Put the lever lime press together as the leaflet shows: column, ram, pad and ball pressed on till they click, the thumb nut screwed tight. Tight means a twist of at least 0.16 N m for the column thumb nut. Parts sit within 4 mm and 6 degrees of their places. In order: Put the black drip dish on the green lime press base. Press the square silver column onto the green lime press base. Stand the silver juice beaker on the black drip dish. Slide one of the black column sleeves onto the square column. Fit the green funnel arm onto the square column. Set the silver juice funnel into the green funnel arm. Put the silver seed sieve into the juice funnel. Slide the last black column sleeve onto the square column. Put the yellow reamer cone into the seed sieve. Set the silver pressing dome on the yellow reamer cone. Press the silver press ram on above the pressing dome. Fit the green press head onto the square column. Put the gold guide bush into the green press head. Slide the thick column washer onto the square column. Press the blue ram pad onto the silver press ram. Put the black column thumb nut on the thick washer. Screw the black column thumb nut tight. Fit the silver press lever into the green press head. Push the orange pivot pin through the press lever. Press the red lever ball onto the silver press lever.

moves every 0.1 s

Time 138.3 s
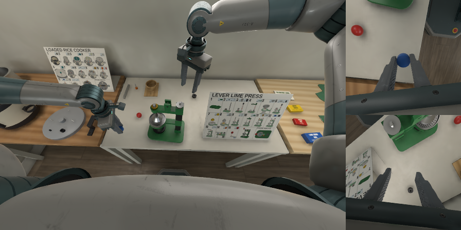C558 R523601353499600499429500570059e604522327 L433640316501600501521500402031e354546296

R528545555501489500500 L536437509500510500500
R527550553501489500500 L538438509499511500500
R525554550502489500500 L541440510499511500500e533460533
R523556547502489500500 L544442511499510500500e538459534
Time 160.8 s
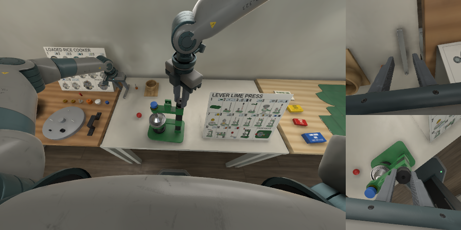C558 R511598326501600500557500418032e582485317 L409661411502597526400500506045e379559322

R501499498500530500500
hold
hold
hold
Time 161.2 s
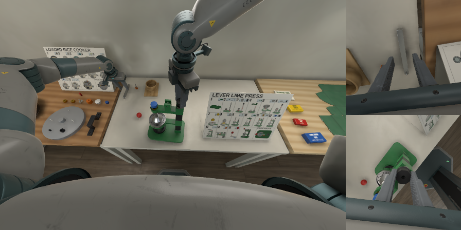C558 R511598326501600500541500409032e580482315 L409661411502597526400500506045e379559322

hold
R501499498500500500511
hold
hold
hold
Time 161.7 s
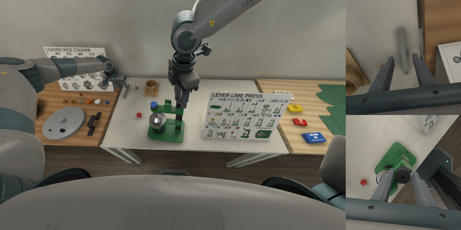C558 R511598326501600500541500409043e580482315 L409661412502597526400500506045e379559322

R501500500500497501500
R501500499500479501500
R501500499500457501500
R501499499500440500500
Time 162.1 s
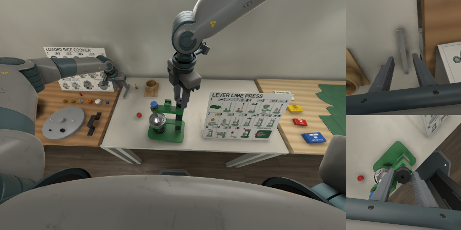C558 R511598326500600500556500417043e582484316 L409661412502597526400500506045e379559322

R501499499500432500500e515526515
R501499499501429500500
R501500499500428500500
R501500499500427500500
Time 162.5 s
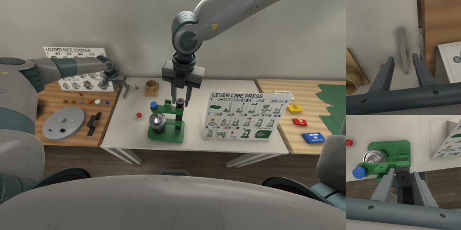C558 R511598326500600500595500468043e587492320 L409661411502597526400500506045e379560322

R501500499500427500500e511526512
R501499499500427501500
R501499499500428501500
R501499498500428501500e509522508
